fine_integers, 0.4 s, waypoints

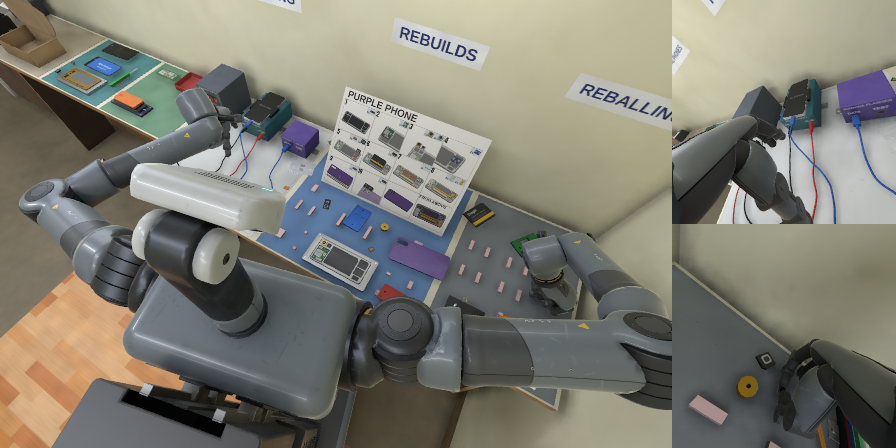R 389 -608 5, 0 1 -100, -25 -97 -1, 0, tips 17 34 107, 25 56 109, 6 44 67, -13 41 59. L 580 359 142, -1 0 -100, -93 -37 1, 96, tips 17 13 122, 29 -106 123, 6 -107 125, -18 -107 121. Base. Camera -36 -150 843, 51 14 -85, 28 -96 1
38858,-60849,483,-31101,3999,90,0,1730,3364,10721,2476,5607,10882,560,4407,6708,-1332,4085,5932,58034,35926,14196,25888,-17646,-98,9600,1686,1264,12196,2906,-10598,12349,560,-10690,12459,-1799,-10703,12099,0,0,0

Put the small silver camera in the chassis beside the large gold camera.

38795,-57158,3075,-30837,5652,69,0,1803,3693,10581,2480,5313,10684,560,4407,6459,-1324,4134,5876,57995,35976,14209,25887,-17646,-91,9600,1684,1264,12196,2906,-10598,12349,560,-10690,12459,-1799,-10703,12099,1,0,-5
